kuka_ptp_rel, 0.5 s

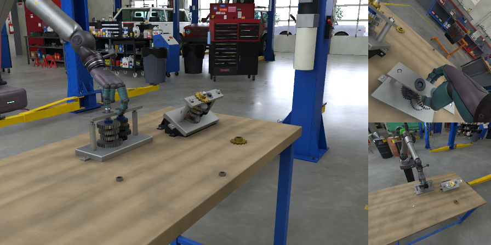R joints -32 36 -19 92 -6 19 25, 635 160 992, 1 -2 -100, 100 -1 1, 38, tips 15 19 124, 24 73 125, 7 73 126, -10 43 56, -22 42 50. Torso joints 700. Base. Camera 1447 -638 1256, -54 80 -27, 83 56 0

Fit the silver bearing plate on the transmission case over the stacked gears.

PTP_REL {A1 -0.10, A2 1.23, A3 -0.11, A4 0.31, A5 0.09, A6 -1.44, A7 0.38}
GRIP(23.9)
SET_thumb({thumb_x -0.6, thumb_y -12.1, thumb_z 4.4})
SET_index({index_x 1.1, index_y 7.4, index_z 1.5})
SET_middle({middle_x 0.4, middle_y 6.1, middle_z 1.4})
